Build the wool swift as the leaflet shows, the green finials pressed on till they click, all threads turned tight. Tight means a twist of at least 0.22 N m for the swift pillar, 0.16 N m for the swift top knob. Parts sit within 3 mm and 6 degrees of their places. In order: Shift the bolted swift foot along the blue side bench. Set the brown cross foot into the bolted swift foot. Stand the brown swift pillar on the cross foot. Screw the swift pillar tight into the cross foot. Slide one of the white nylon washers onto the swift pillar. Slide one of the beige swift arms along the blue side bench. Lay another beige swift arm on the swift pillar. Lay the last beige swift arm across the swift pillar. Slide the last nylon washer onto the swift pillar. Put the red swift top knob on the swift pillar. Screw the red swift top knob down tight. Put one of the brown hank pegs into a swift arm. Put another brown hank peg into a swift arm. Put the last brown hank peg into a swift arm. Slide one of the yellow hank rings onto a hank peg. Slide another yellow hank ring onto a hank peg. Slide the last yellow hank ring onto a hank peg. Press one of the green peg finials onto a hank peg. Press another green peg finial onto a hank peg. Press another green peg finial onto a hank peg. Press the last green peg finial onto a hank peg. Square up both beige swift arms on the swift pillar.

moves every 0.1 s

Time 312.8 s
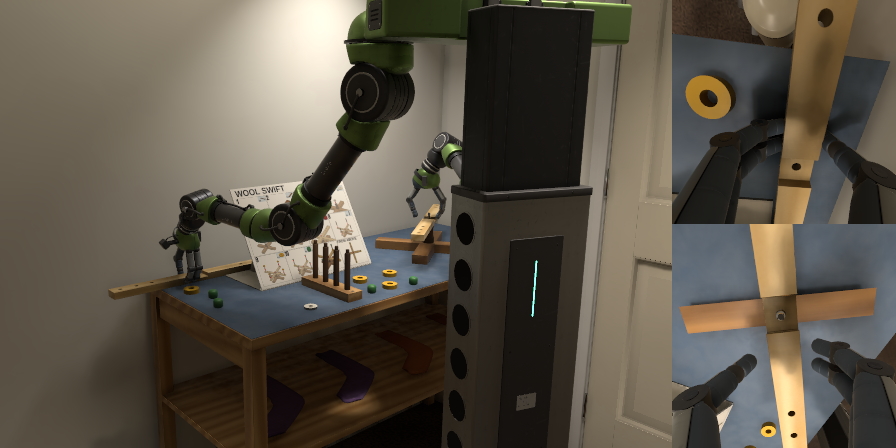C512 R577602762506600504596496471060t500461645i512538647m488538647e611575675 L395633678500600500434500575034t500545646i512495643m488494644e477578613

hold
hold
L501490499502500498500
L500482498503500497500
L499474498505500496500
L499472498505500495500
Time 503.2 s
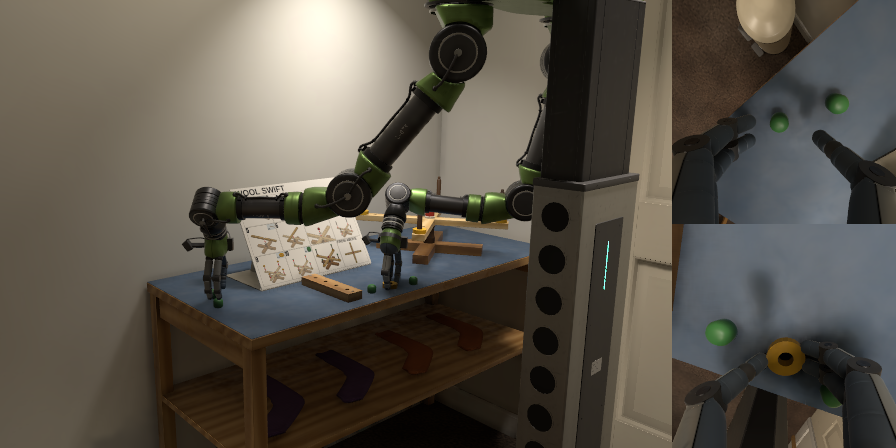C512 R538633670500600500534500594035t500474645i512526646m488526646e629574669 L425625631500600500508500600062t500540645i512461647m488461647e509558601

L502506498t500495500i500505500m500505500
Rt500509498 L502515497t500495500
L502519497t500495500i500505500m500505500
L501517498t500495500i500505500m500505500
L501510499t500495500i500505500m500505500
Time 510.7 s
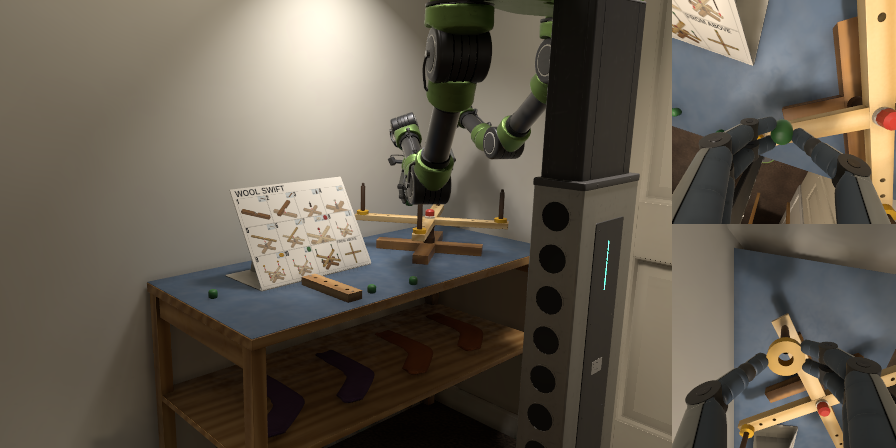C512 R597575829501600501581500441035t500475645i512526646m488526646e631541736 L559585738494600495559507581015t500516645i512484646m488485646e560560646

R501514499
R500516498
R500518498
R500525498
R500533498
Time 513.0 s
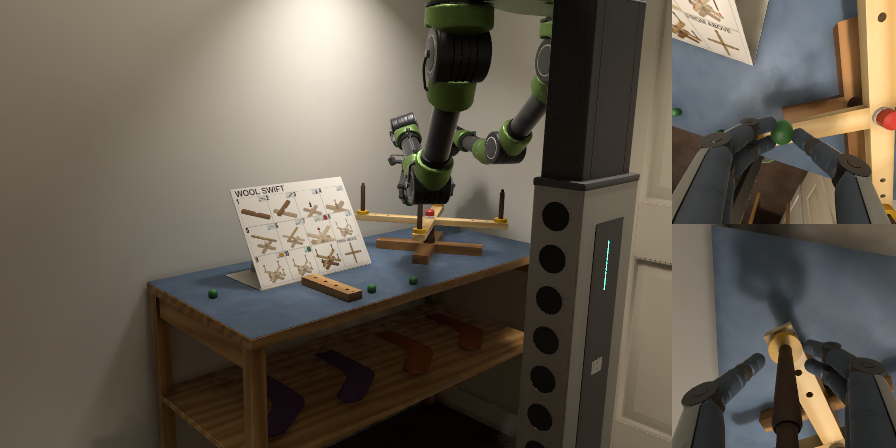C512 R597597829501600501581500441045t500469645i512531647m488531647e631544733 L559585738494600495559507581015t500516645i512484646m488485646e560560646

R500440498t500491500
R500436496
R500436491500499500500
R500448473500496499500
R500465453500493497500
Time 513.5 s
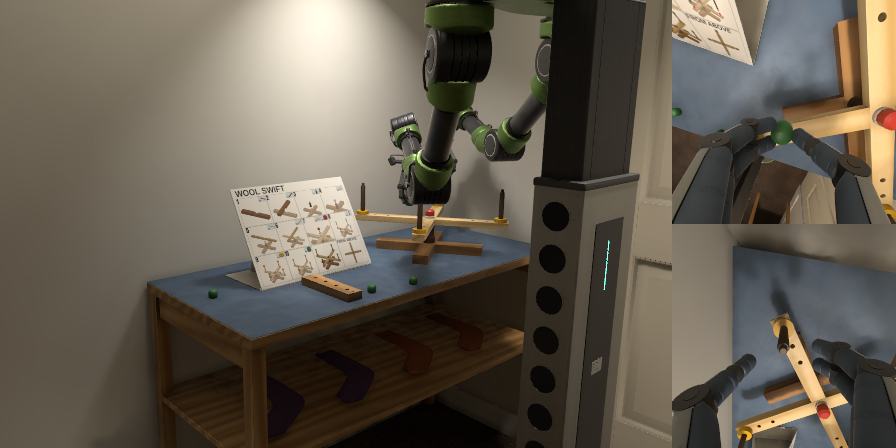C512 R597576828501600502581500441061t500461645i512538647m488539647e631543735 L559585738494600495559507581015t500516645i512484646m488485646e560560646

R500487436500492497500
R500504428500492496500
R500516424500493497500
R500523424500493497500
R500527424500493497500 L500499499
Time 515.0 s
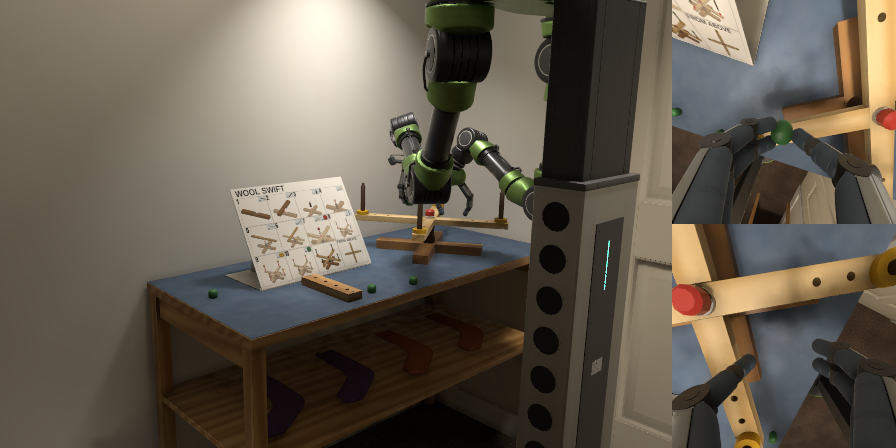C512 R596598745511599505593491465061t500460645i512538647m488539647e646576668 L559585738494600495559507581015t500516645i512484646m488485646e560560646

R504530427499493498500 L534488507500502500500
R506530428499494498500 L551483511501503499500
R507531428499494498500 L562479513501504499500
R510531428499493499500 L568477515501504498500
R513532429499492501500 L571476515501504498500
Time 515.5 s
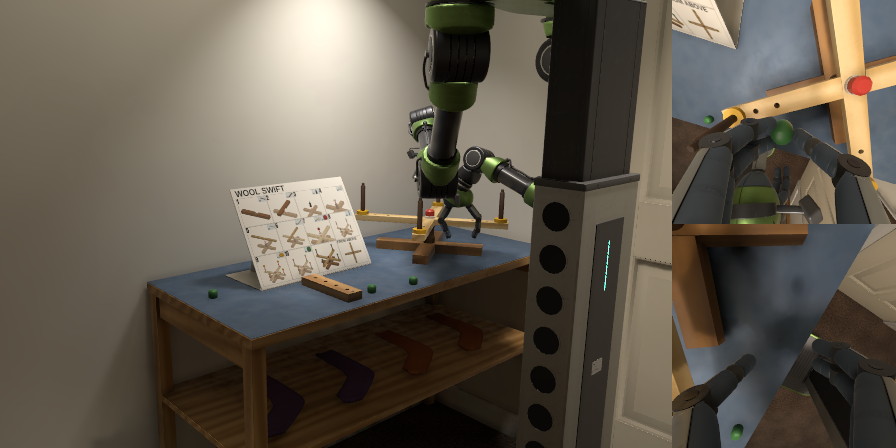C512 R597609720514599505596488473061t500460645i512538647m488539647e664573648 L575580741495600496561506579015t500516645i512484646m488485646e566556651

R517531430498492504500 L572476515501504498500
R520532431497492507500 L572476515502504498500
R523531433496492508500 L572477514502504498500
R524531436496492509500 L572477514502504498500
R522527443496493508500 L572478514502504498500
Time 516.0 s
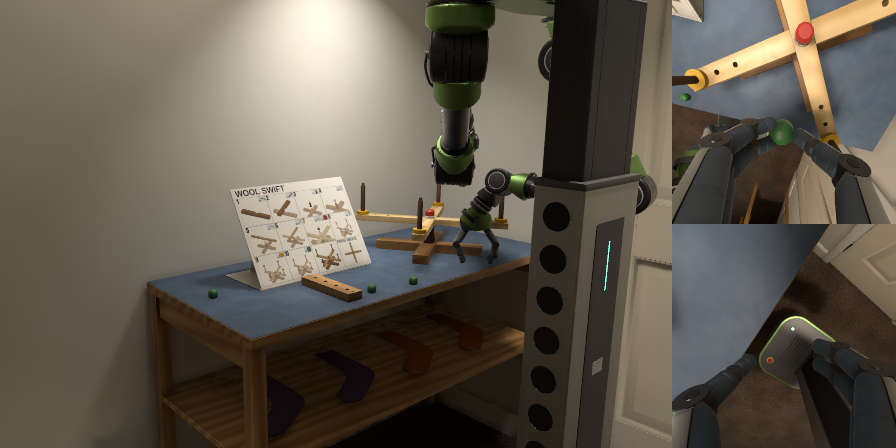C512 R604623691506600504599495485061t500460645i512538647m488539647e689562636 L606571748497600498566504575015t500516645i512484646m488485646e579548658

R519522453496494506500 L572480514502505498500
R513514469497496504500 L572485514502505498500
L569492513502505498500
L557502511502504498500
L543511507501504498500
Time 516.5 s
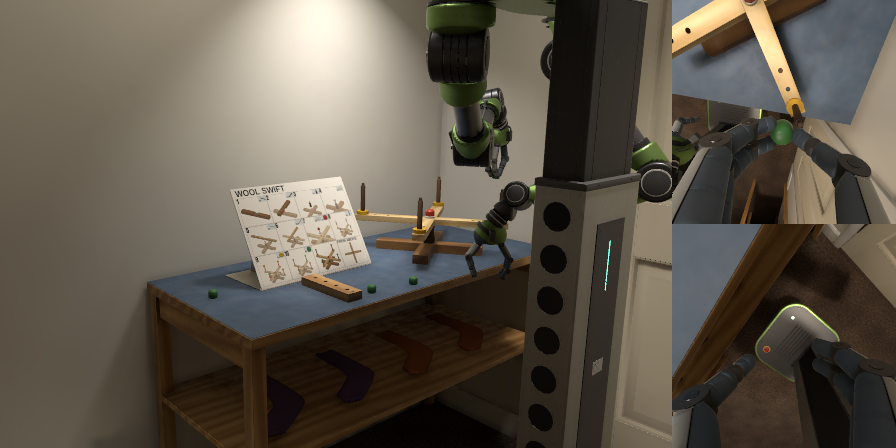C512 R609629679500600500600500491061t500460645i512538647m488539647e700555636 L633566753499600499571501571015t500516645i512484646m488485646e592537664

L525511503
L512508501
hold
L501501499501500500500
hold
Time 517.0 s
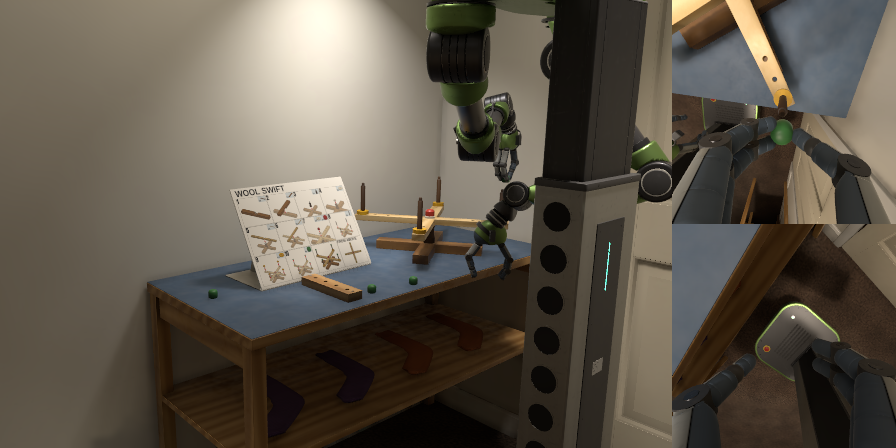C512 R609629679500600500600500491061t500460645i512538647m488539647e700555636 L639569755500600500572500569015t500516645i512484646m488485646e594535665

hold
hold
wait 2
R499501499
hold
hold
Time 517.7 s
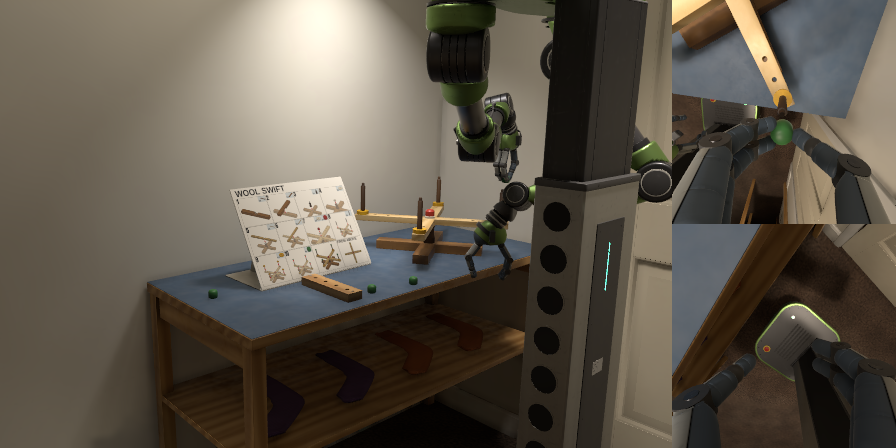C512 R609629679500600500600500491061t500460645i512538647m488539647e700555636 L639569755500600500572500569015t500516645i512484646m488485646e594535665

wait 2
L499500499
L498502500499500499500
L497504500499500498500
L497505501499500498500
L497505501499500498500
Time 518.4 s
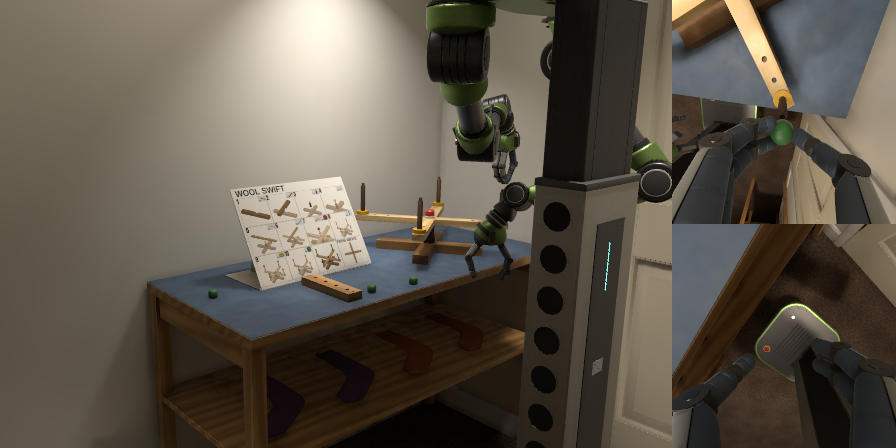C512 R609629679500600500600500491061t500460645i512538647m488539647e700555636 L639571755502600499572499569015t500516645i512484646m488485646e594535665

L497505501499500498500
L497505501499500498500
L496506501499500498500
L497506500499500498500
L497506500
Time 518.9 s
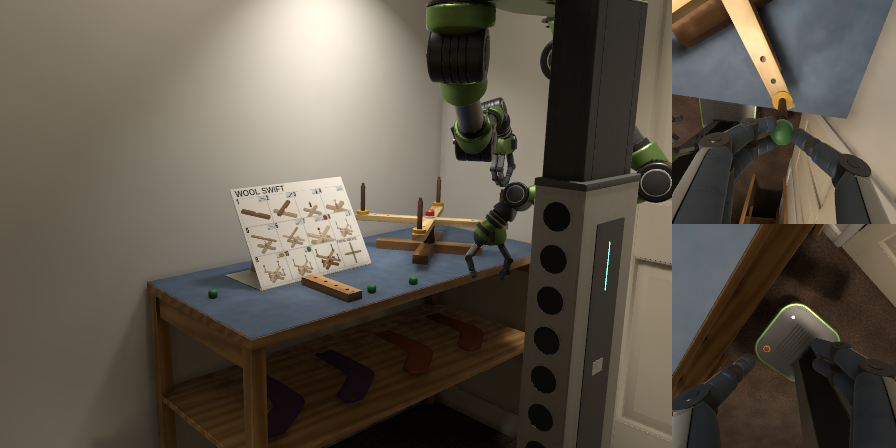C512 R609629679500600500600500491061t500460645i512538647m488539647e700555636 L638573756504600497572499569015t500516645i512484646m488485646e592535666

L499506499
L499506499
L500506498
L500506498
L500506498
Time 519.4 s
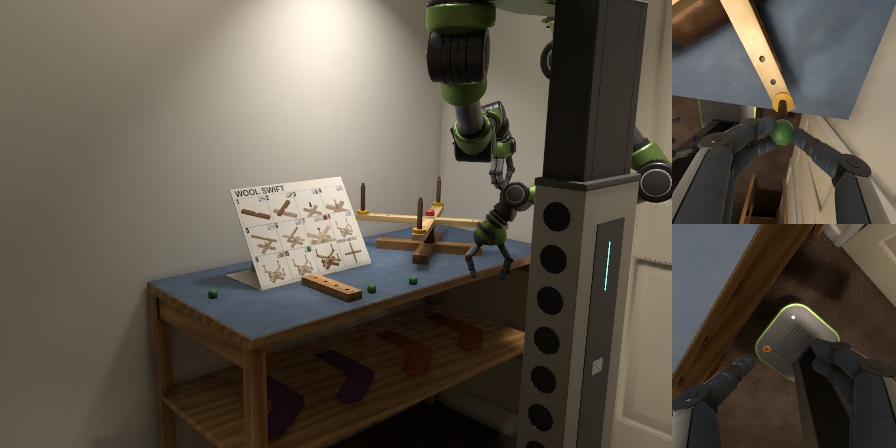C512 R609629679500600500600500491061t500460645i512538647m488539647e700555636 L637576756504600497572499569015t500516645i512484646m488485646e592535666

L500506499
L500506499
L501506499
L501506498
L501506498
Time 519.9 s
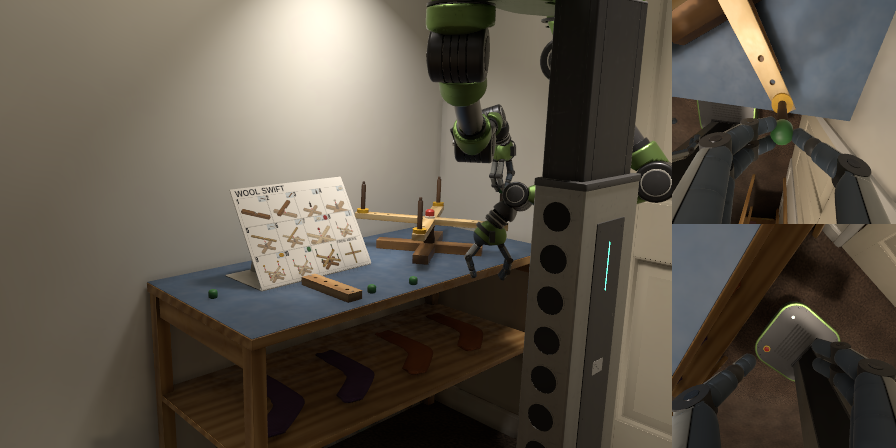C512 R609629679500600500600500491061t500460645i512538647m488539647e700555636 L638578756505600497572499569015t500516645i512484646m488485646e592535665

L500507498
L500507498
L500507499
L500507499
L500507498
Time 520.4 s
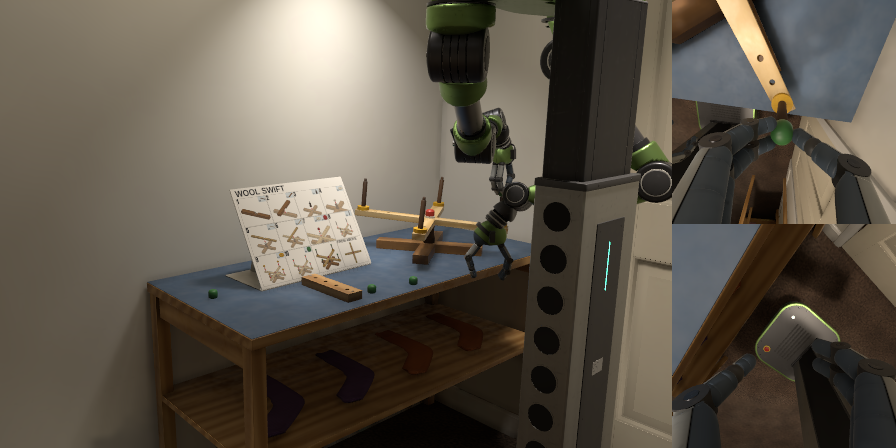C512 R609629679500600500600500491061t500460645i512538647m488539647e700555636 L638581756505600497572498569015t500517645i512484646m488485646e592536665

L499505498
L500499499
L499498499
Lt500490496i500508498m500506498
hold
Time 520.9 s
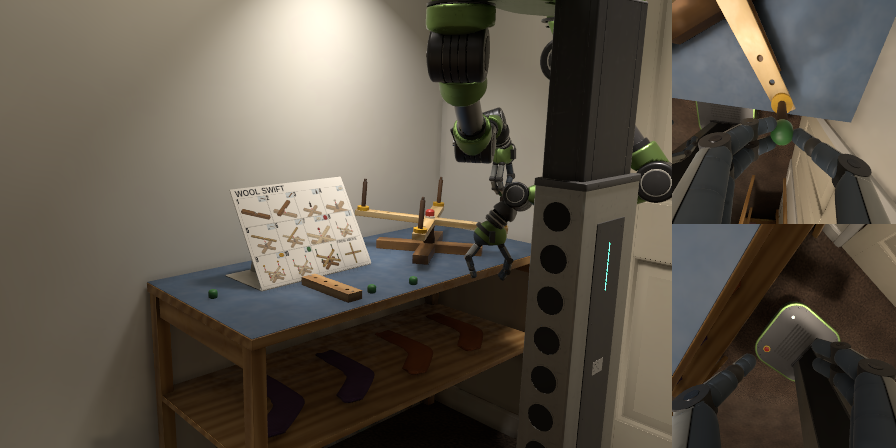C512 R609629679500600500600500491061t500460645i512538647m488539647e700555636 L638581756504600497572499569015t500516645i512484646m488485646e592536665

hold
hold
L500504498t500487495i500512496m500509497
L500508498t500478489i500520492m500517493
L500511498t500470482i500527487m500524488
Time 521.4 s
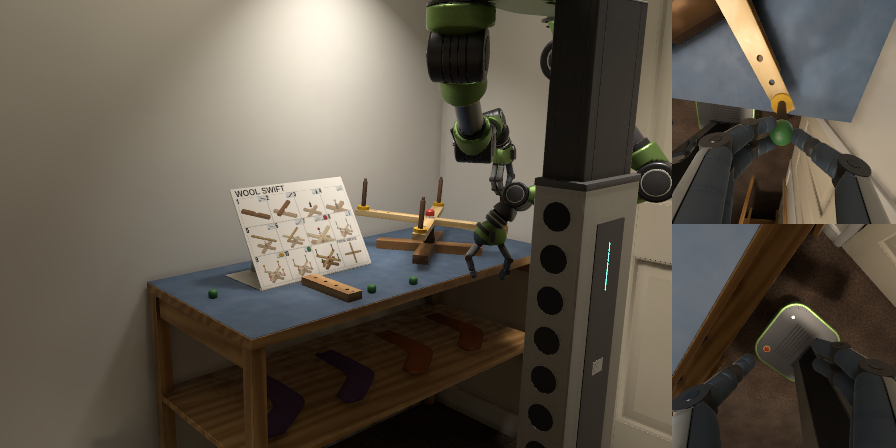C512 R609629679500600500600500491061t500460645i512538647m488539647e700555636 L638581756505600498572498569014t500515644i512484646m488485646e592536665

L499513498t500470482
L499512498t500471483m500524489
Lt500472484
hold
hold
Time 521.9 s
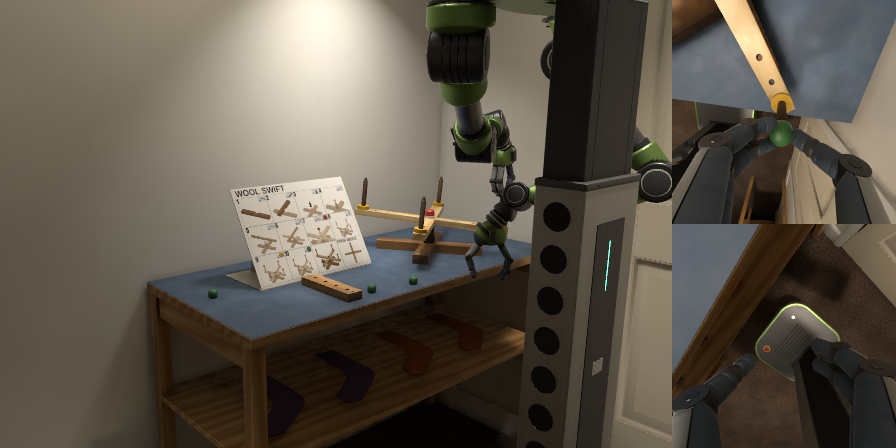C512 R609629679500600500600500491061t500460645i512538647m488539647e700555636 L638582756505600498572498569013t500514643i512484645m488485645e592536665

L498506498t500476488i500522491m500520492
L498502498t500481492i500517493m500515494
L498499498t500485494i500515495m500512496
L498497498t500487496i500513496m500510497
L499495498t500488496i500511497m500509497
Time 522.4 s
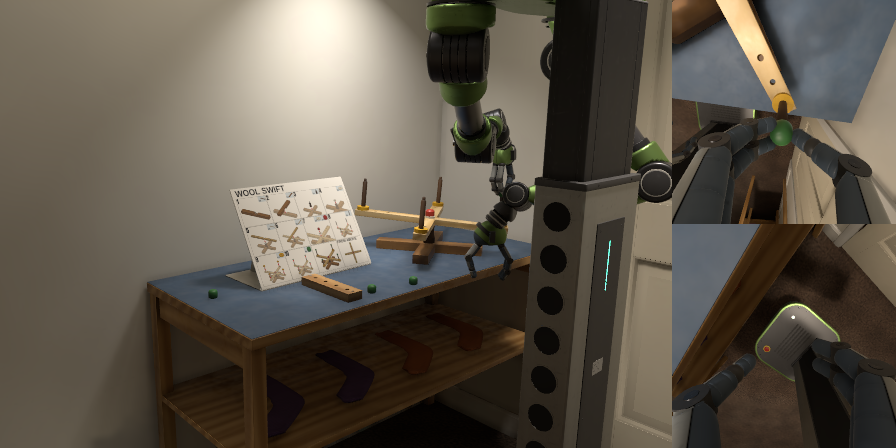C512 R609629679500600500600500491061t500460645i512538647m488539647e700555636 L638581756504600497572499569014t500516644i512484646m488485646e592536665

L499493498t500489496m500508497
L499491498t500490497i500510497m500507498
L500490498
L500491498t500491497i500509497
Lm500507498
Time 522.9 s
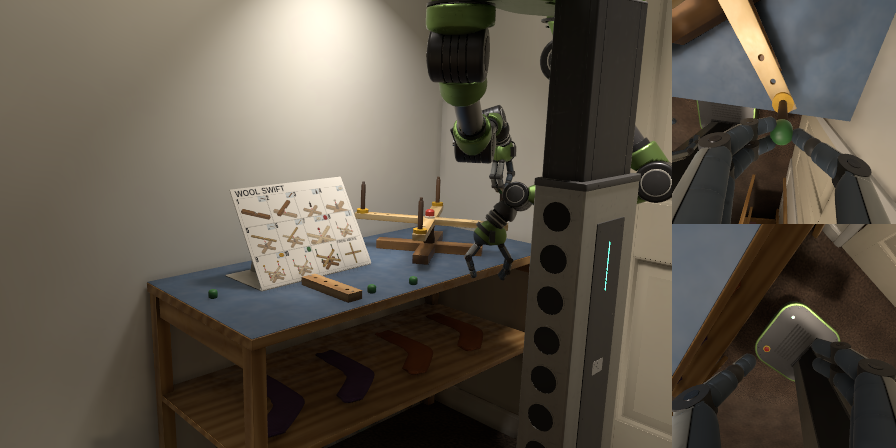C512 R609629679500600500600500491061t500460645i512538647m488539647e700555636 L638579756504600497572499569015t500516645i512483646m488485646e592536665

hold
Lm500506498
hold
Lt500492497
Rt500504500i500496500m500496500 Lt500494498i500506498m500505498
R500499499500499500500t500503500i500498500m500498500 L500499499500499500500t500498499i500502499m500502499
R500499499500498500500t500506499i500495499m500495499 L500499499500498500500t500501500i500499500m500499500
R500499499500499500500t500501500i500499500m500499500 L500499499500499500500t500502500i500498500m500498500
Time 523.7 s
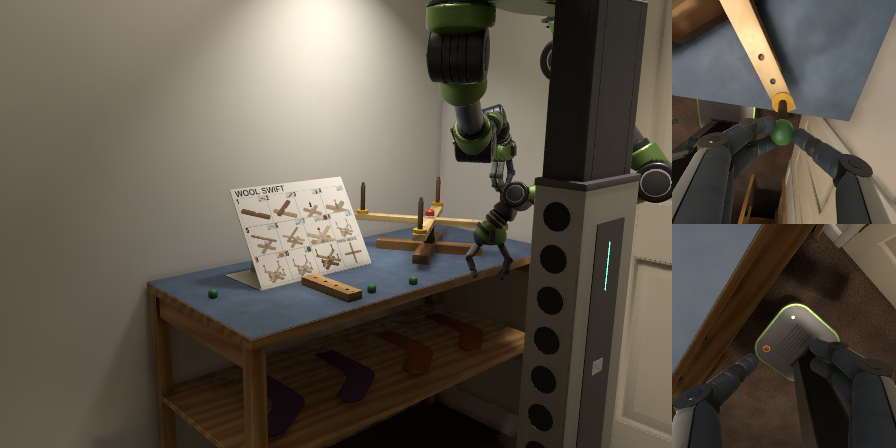C512 R609629679500600500600500492054t500465645i512535646m488535646e700555636 L638578756505600497571499570018t500518645i512482646m488484646e592535665

R499500498500501500500t500505500i500496500m500496500 L499496499500501500500t500503500i500497500m500496500
Rt500500501i500500501m500500501 L498482499500501500500t500504500i500496500m500495500
Ri500499500m500499500 L494465499499500500500t500512500i500487500m500487500
R500500499 L483450498497496500500t500515500i500486500m500485500
Rt500499500 L469443497494492501500
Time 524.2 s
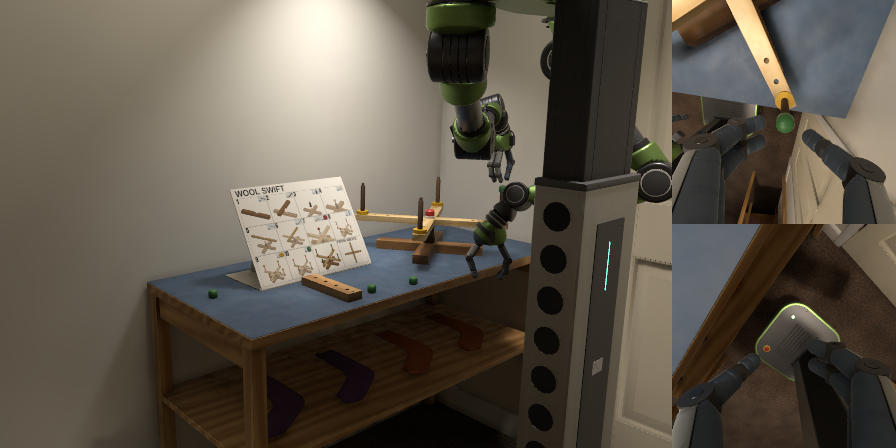C512 R609629679500600500600500491051t500465646i512534646m488534646e700556636 L635568756505600496570500571044t500531645i512470646m488470647e592534667

L453447495492489501500
R497499498500499500500 L441453494492488502500
R484495498500496500500 L433463492491488502500
R468491498500492501500 L428471491492488502500
R451487499500488501500 L426477491492488502500
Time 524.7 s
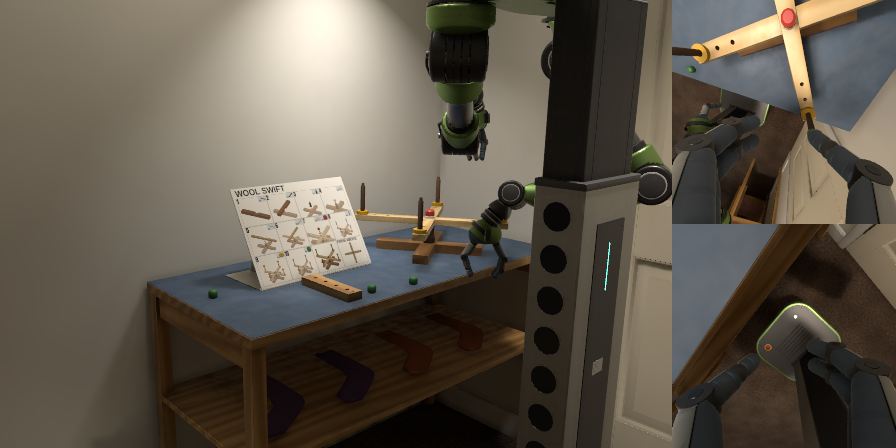C512 R604628679499600500600501495052t500465646i512534646m488534646e699558639 L612552754504599486558509581052t500535645i512466646m488466646e583531671

R440484498499485501500 L424482490492489502500
R434483497499483501500 L423485489492489502500
R431482496499482501500 L423487488492489501500
R430484496500482501500 L423489486493489501500
R430486496500482501500 L424492485493490501500
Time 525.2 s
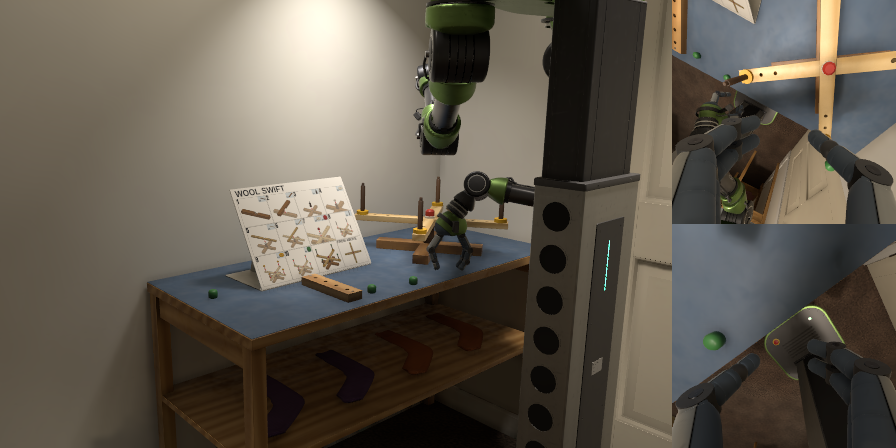C512 R578622679499600499598502518052t500465646i512534646m488534646e680570654 L582547751505597477545519587052t500535645i512466646m488466646e569531673

R432493495500481500500 L424494483494489501500
R436500495500481500500 L424496482496489501500
R448509495501483499500 L424497480498488501500
R463514497501486499500 L424498477499488501500
R479513497501490499500 L425499475500487501500
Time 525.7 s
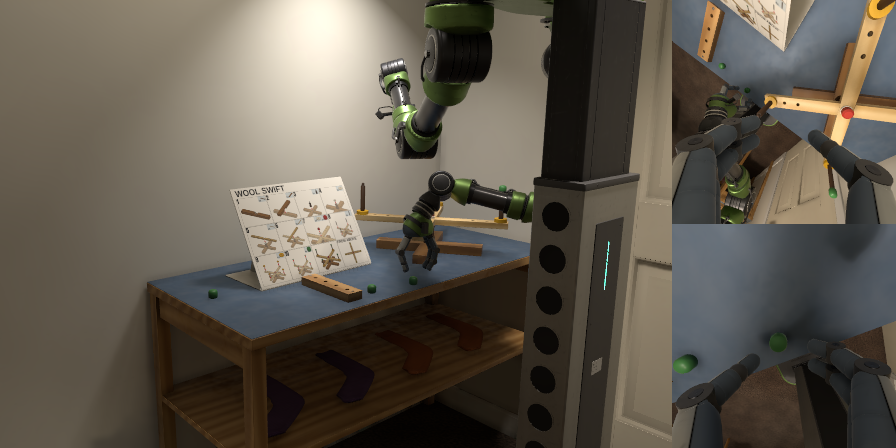C512 R557624678500600499592500540052t500465646i512533646m488534646e657576662 L552546745508596473531523592052t500535645i512466646m488466646e554534671

L426500474501486502500
L427501473502486501500
L427502472502485501500
L427503471502485501500
L427504470502485501500
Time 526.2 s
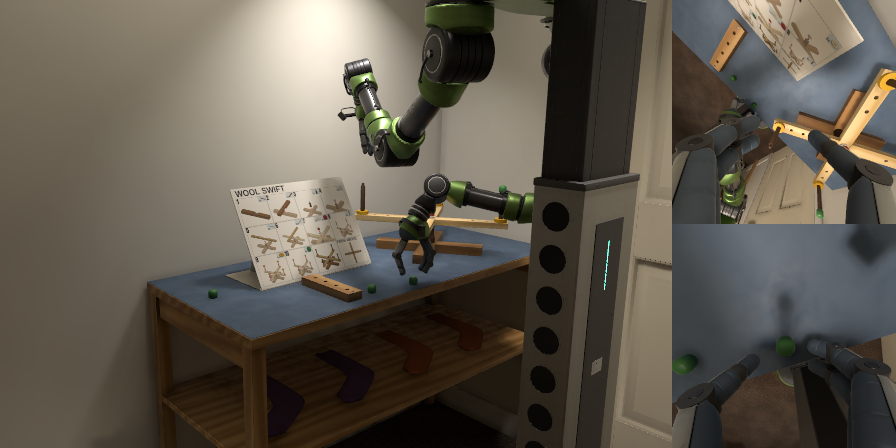C512 R555625678500600500590500543052t500465646i512533646m488534646e654576663 L523547735512597478512521597052t500535645i512466646m488466646e540538665

L427504469502485501500
L427505468503485500500
L428505468503484500500
L429506467503484500500
L429506467502485501500
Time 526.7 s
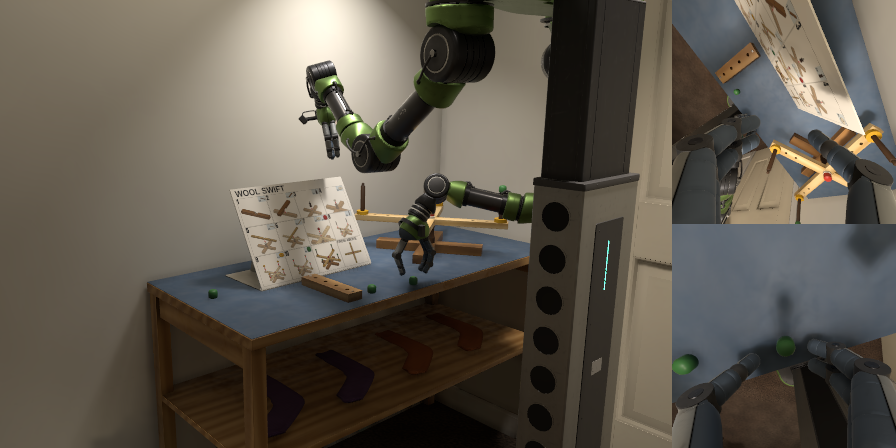C512 R555625678500600500590500543052t500465646i512533646m488534646e654576663 L498549725516597484494517598052t500535645i512466646m488466646e526541656

L430507467502486502500
L430508467502488502500
L430508466503490503500
L431509466503491504500
L431509465502491504500
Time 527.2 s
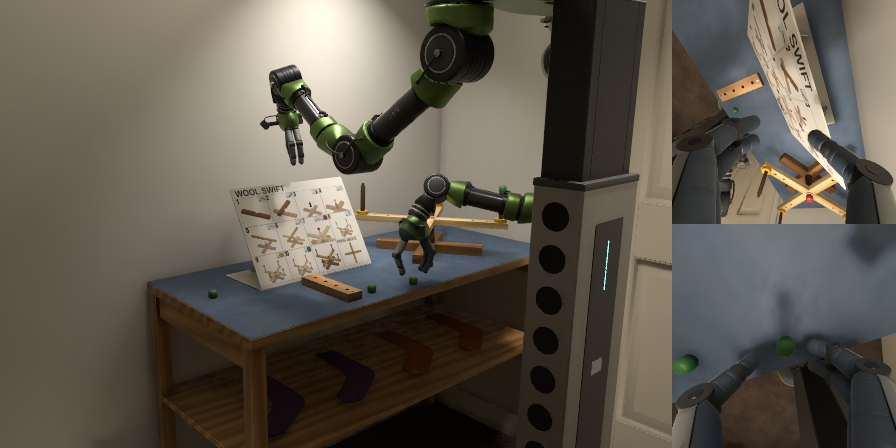C512 R555625678500600500590500543052t500465646i512533646m488534646e654576663 L470552713516598490478514596052t500535645i512466646m488466646e514540648

L432510464502491504500
L433511463502491504500
L434514462502491505500
L435516461502491505500
L437518459502491505500
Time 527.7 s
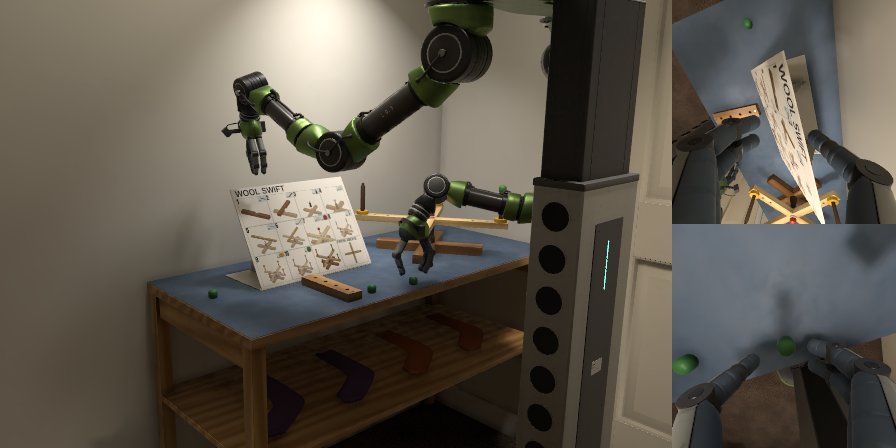C512 R555625678500600500590500543052t500465646i512534646m488534646e654576663 L440558698512599494464510593052t500535645i512466646m488466646e504538639

L440521457503491505500
L445527455502491505500
L452533453502491504500
L461540451501491504500
L471547450501492504500
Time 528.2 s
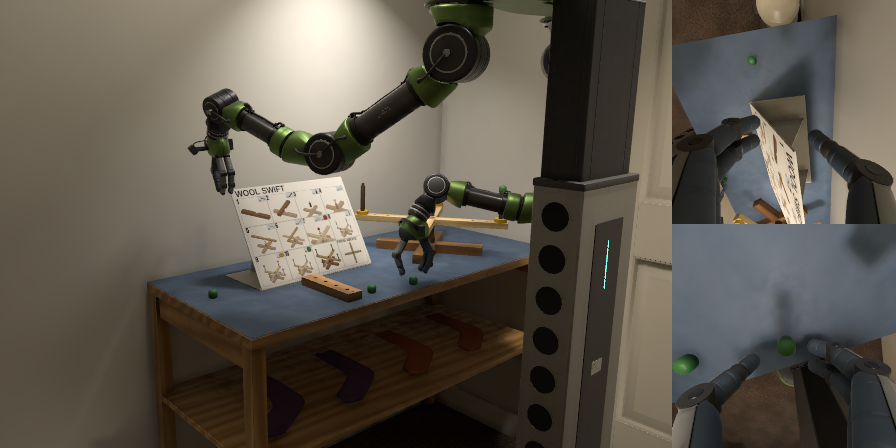C512 R555625677500600500590500543052t500465646i512533646m488534646e654576663 L420570681508600498453505588052t500535645i512466646m488466646e497538629

L481553450500492504500
L489557451500493503500
L496560453500493503500
L501562455500493503500
L505565458500493503500
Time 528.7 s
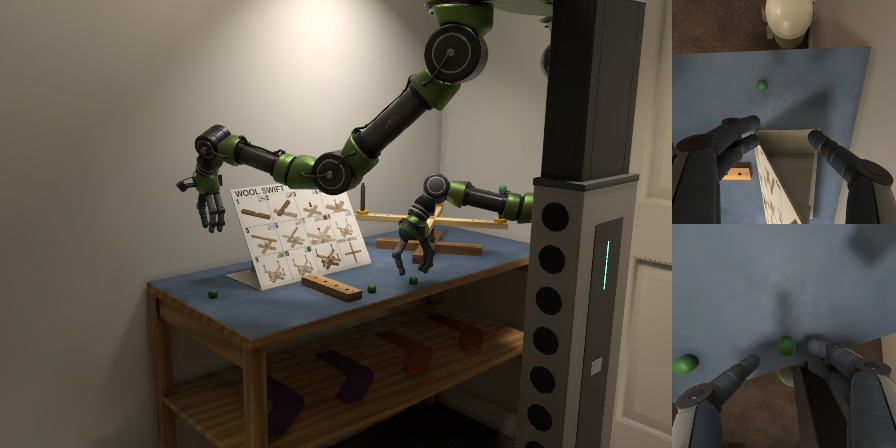C512 R555625677500600500590500543052t500465646i512533646m488534646e654576663 L415591664504600499445503584052t500535645i512466646m488466646e502548618

L508567462500493502500
L509568466500493502500
L509568471500493503500
L507560478500494503500
L506550484500495502500
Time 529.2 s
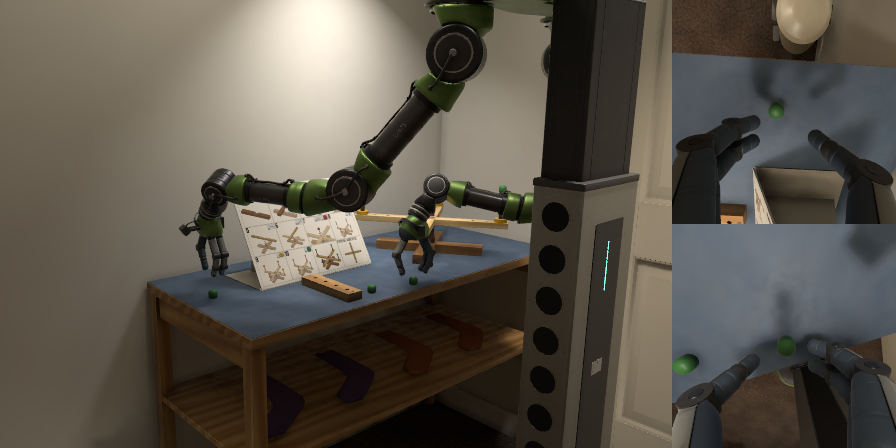C512 R555625677500600500590500543052t500465646i512533646m488534646e654576663 L417619651501600500437501578052t500535645i512466646m488466646e510557611

L504532491
L503517495
hold
L502501499500500501500
hold
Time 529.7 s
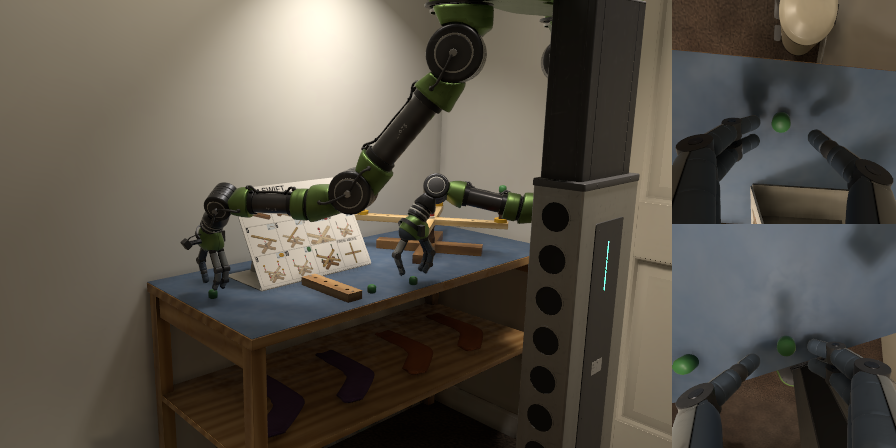C512 R555625678500600500590500543052t500465646i512533646m488534646e654576663 L418625649501600500436501576052t500535645i512466646m488466646e511558610

hold
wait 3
R502500501 L502498501
hold
L503498501
R502499501
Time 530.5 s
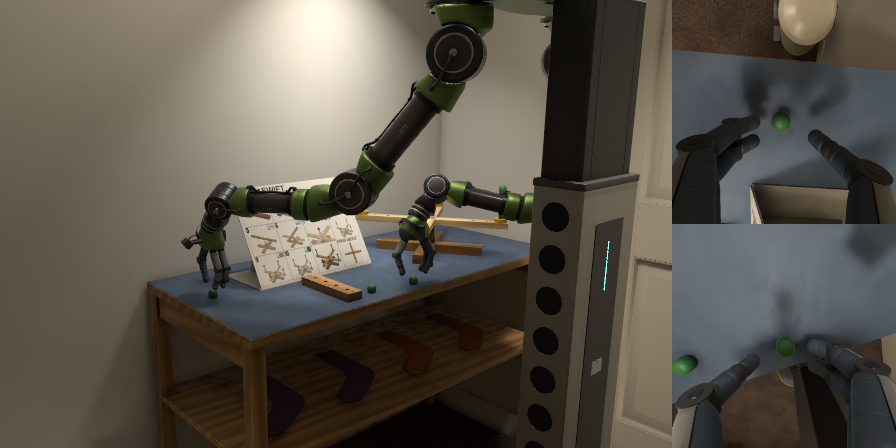C512 R555625678500600500590500543052t500465646i512533646m488534646e654576663 L418625649500600500436500577052t500535645i512466646m488466646e511558610

hold
hold
hold
R501509499t500504500i500497500m500497500
R501517499500500501500t500505500i500495500m500495500
R501520499t500505499
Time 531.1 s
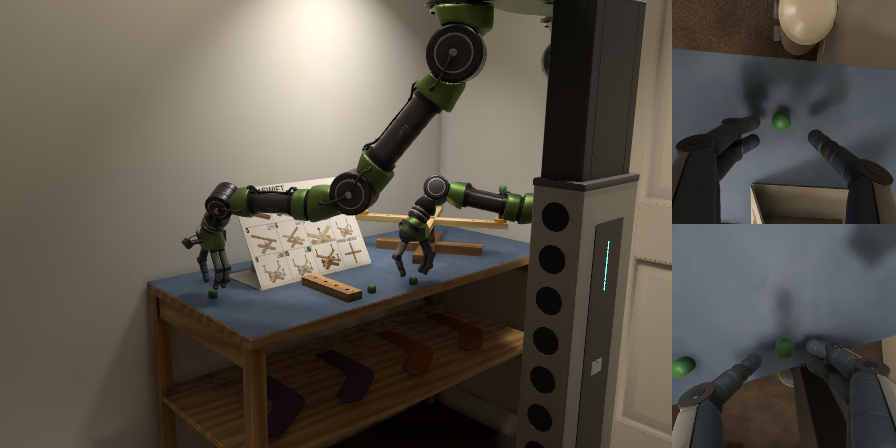C512 R555627678500600500590500543047t500467646i512532646m488532646e655576663 L418625649500600500436500577052t500535645i512466646m488466646e512558610

R501517499t500506500i500495500m500495500
R501511499t500505500i500495500m500495500
Rt500505500i500495500m500495500
R501502500t500505500i500495500m500495500
Rt500505500i500495500m500495500
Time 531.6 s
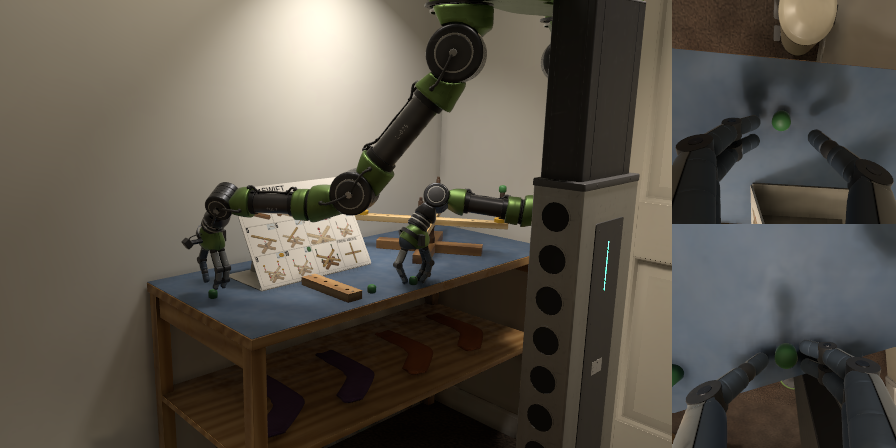C512 R555632678500600500590500543034t500474646i512525646m488525646e655576663 L418625649500600500436500577052t500535645i512466646m488466646e512558610

Rt500505500i500496500m500495500
Rt500505500i500496500m500496500
Rt500505500i500496500m500495500
Rt500505500i500496500m500496500
Rt500505500i500496500m500496500
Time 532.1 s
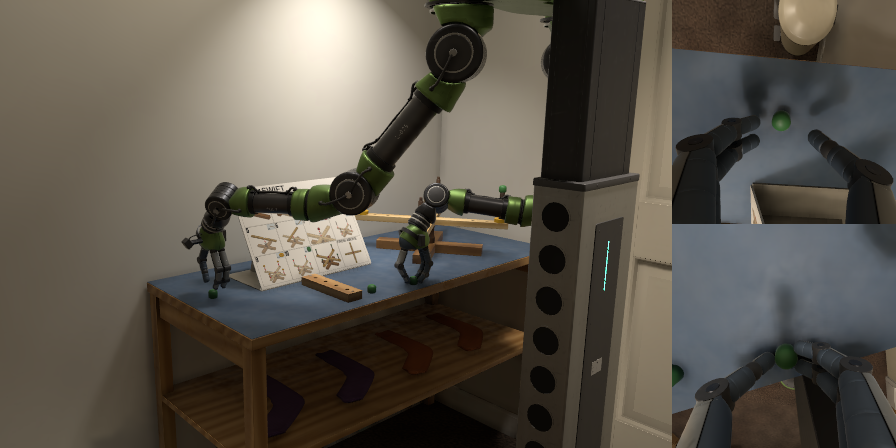C512 R555632678500600500590500543020t500482646i512519646m488519646e655576663 L418625649500600500436500577052t500535645i512466646m488466646e512558610

Rt500501500i500499500m500495500
Rt500503499i500498500m500498500
Rt500507497i500495498m500496498
Rt500509497i500494498m500495498 L501500500t500496500i500504500m500504500
Rt500508497 L500507499t500495500m500505500
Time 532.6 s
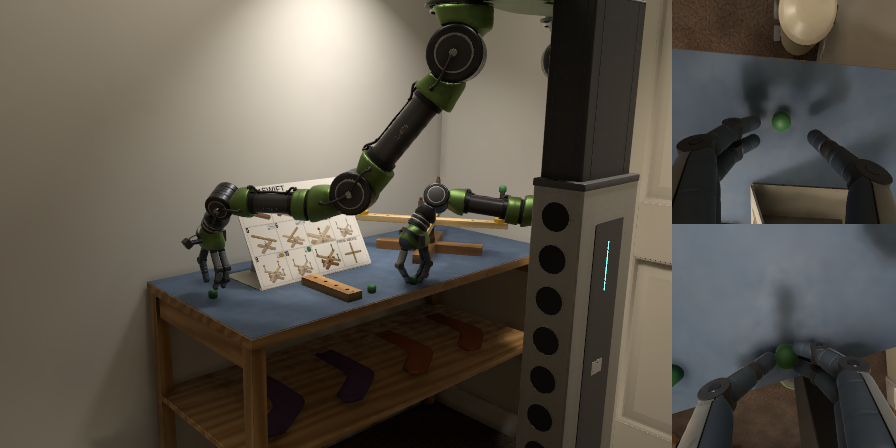C512 R555632678500600500590500543017t500484645i512518646m488517647e655576663 L418625649500600500436500577051t500535645i512467646m488466646e511558610

Ri500494498m500494498 L500515498i500504500
L500518498t500495500i500505500m500505500
Rt500508497i500493498 L501516498t500495500m500505500
Li500504500m500505500
Rm500493498 Lt500496500i500504500m500505500
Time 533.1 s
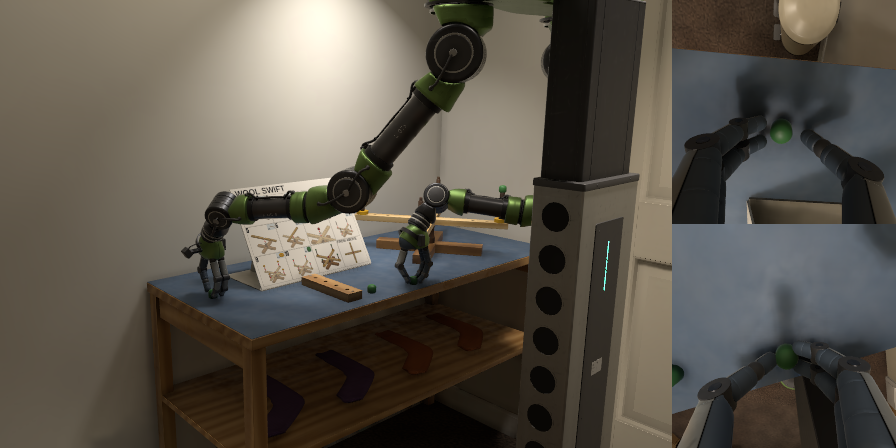C512 R555632678500600500590500543016t500484645i512518646m488517646e655576663 L418631649500600500436500576035t500527645i512473646m488475646e510557610

Lt500496500i500504500m500505500
L501499500t500496500i500504500m500505500
Ri500492498 Lt500496500i500504500m500505500
Rt500509497 L501499500t500496500i500504500m500505500
Lt500496500i500504500m500505500
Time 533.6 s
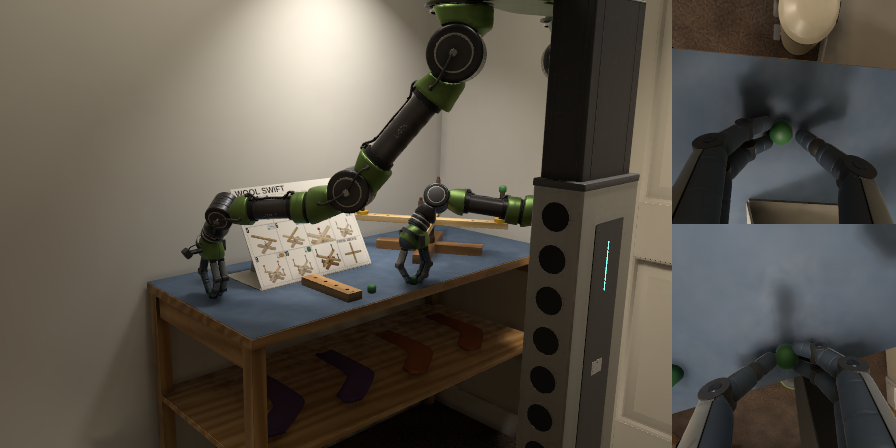C512 R555632678500600500590500543016t500484645i512518647m488517646e655576663 L418632649500600500436500576023t500521645i512479646m488482647e510557610

Ri500492497m500492497 Lt500496500i500504500m500505500
Lt500496500i500504500m500505500
Lt500501500i500504500m500502500
Ri500492497 Lt500499500i500499500
Rt500510496 Lt500495498i500502499m500504498
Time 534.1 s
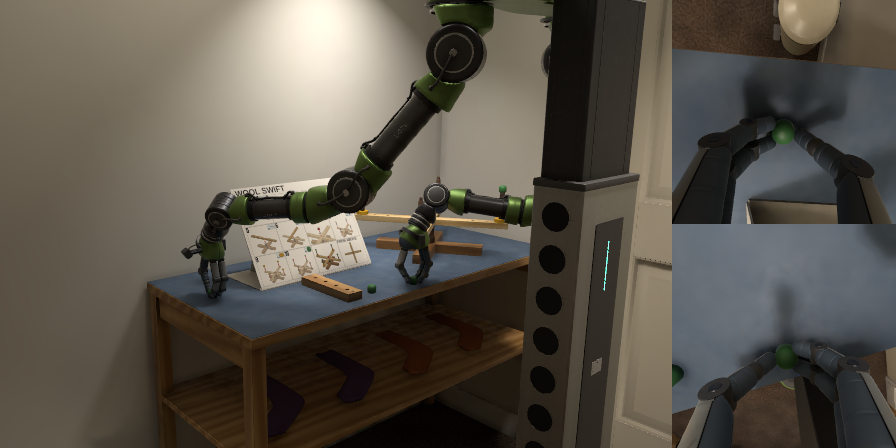C512 R555632678500600500590500543016t500484645i512517646m488516646e655576663 L418631649500600500436500576019t500519646i512482646m488485647e510557610

Ri500491497 Lt500490497i500504499m500506498
Lt500488496i500508498m500508497
Lt500490496
Lm500509497
Li500508497
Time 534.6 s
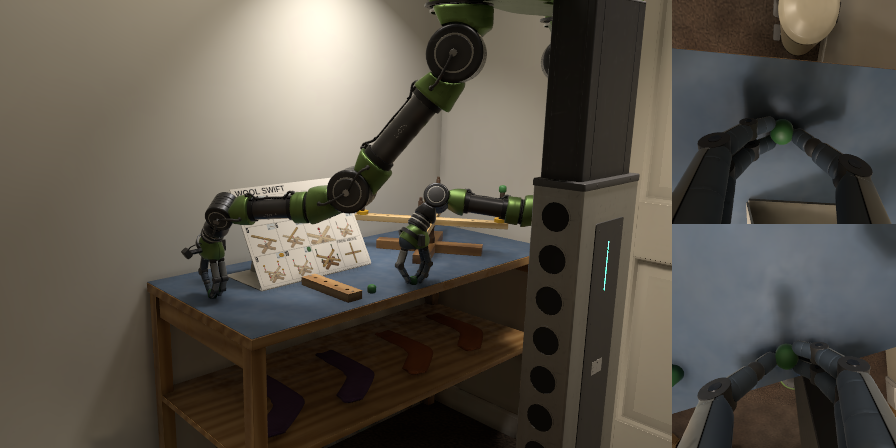C512 R555632678500600500590500543015t500484645i512517646m488516646e655576663 L418631649500600500436500577016t500516645i512482646m488485647e510557610

Lt500491497
hold
hold
R503484500500501501500 L501483501501501501500t500494498i500505498m500507497
R508468502499501503500 L501466504501502502500m500507498
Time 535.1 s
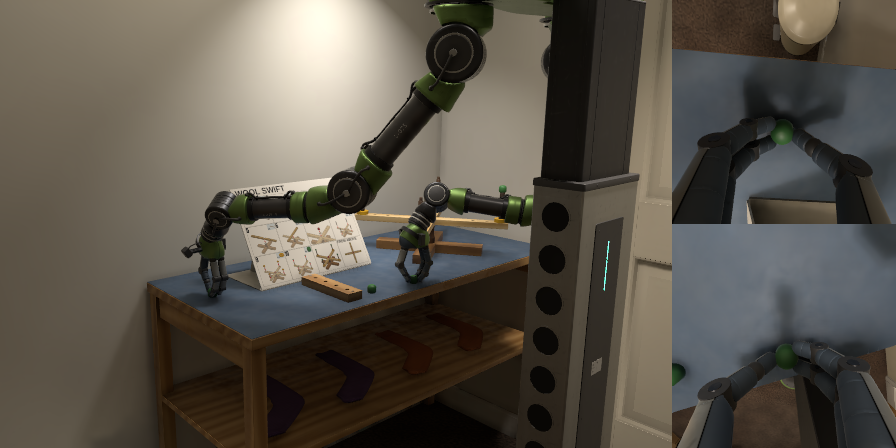C512 R555630678499600500590501543015t500484645i512517646m488516646e655576663 L418630649500600500436500577016t500517645i512483646m488485646e510557610

R520453505500503505500 L500448511501506504500
R534447508500505506500 L500438520502509506500
R547448513503507507500 L499433530502512507500
R555451518506509506500 L498433537502514508500
R557456525507509505500 L497435543502514509500
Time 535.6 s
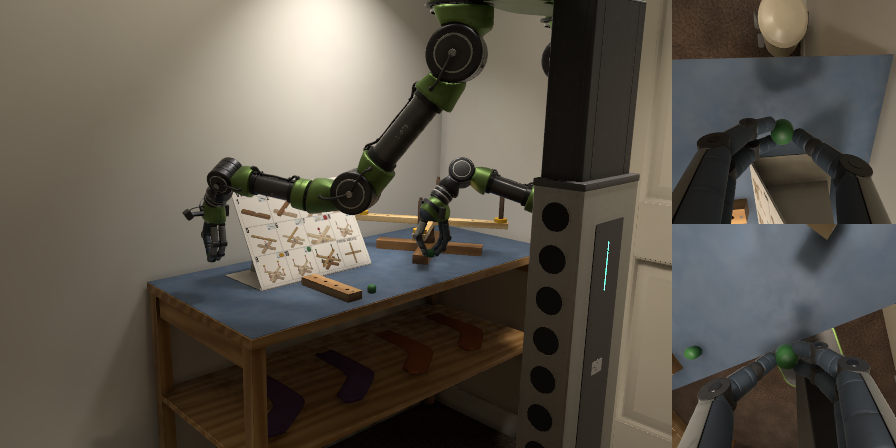C512 R570611682491600503593507536015t500484645i512517646m488516646e668574657 L417606658491600503447493585016t500517645i512483646m488485647e512558612

R555459533506510504500 L496437546502514509500
R550461542504509502500 L495439548503514509500
R545461549502508500500 L494439548503514509500
R539462555500507498500 L493439548504514508500
R534464559499506498500 L492439548504515507500
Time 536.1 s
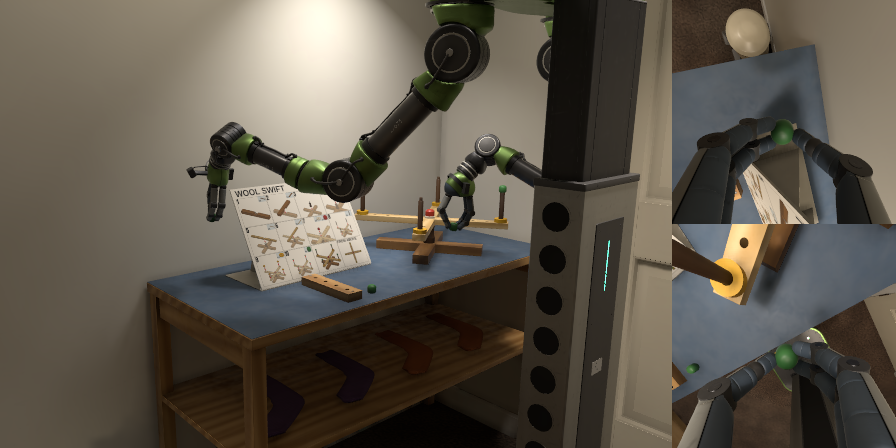C512 R588595699489599508596508525015t500485645i512517646m488516646e672571645 L414583677481598510465484592016t500517645i512483646m488485647e508553619

R529466563499505498500 L493438547504517506500
R526467567498505497500 L499440546504519505500
R521469570497504496500 L515445544503520504500
R518471572496505495500 L534453540502519503500
R513473573497506496500 L553464534501517502500
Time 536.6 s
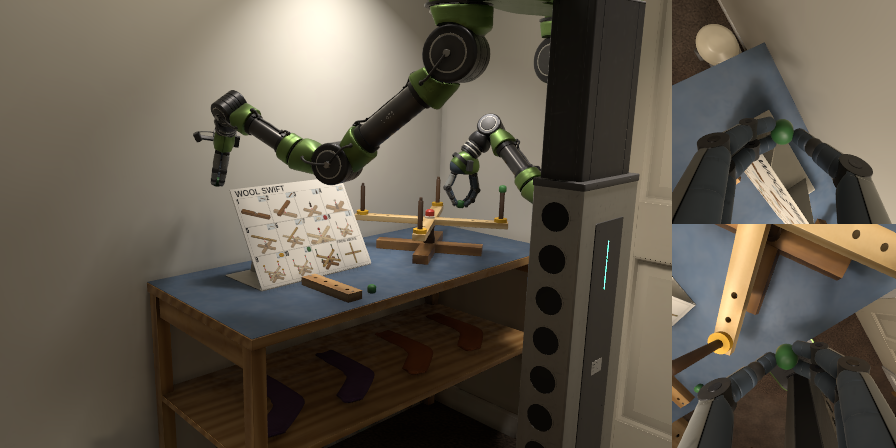C512 R596583725494600504598506518015t500485645i512517646m488516646e652576658 L418562695479596519490479597016t500517645i512483646m488485647e502544627

R509475574498507497500 L565474527500515500500
R506476574499508498500 L572482520499514499500t500493498i500506498m500508497
R503477574500509499500 L575486516498513498500t500492498i500507498m500509497
R501479575500509499500 L577491513497512498500t500491497i500508498
R499480575500509499500 L578493512496512498500
